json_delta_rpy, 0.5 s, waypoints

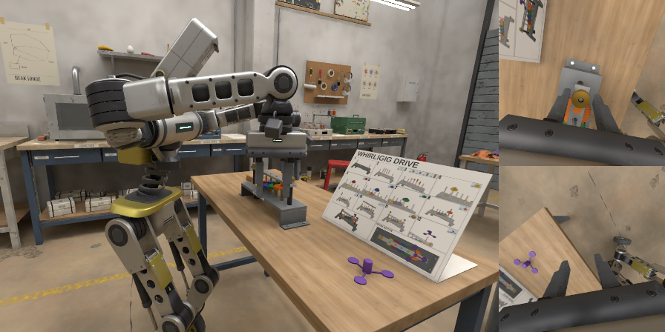R 500 -322 245, 0 0 -100, -93 -37 0, 43. L 487 84 171, 8 -9 -99, -75 -66 0, 40. Base. Camera 592 -811 407, -27 94 -22, 96 29 2

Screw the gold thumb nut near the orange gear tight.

{"right": {"position": {"x": -0.1, "y": 0.0, "z": 0.1}}, "left": {"position": {"x": 1.2, "y": 0.8, "z": 0.5}, "rotation": {"roll": 5.5, "pitch": 4.7, "yaw": 0.2}}}
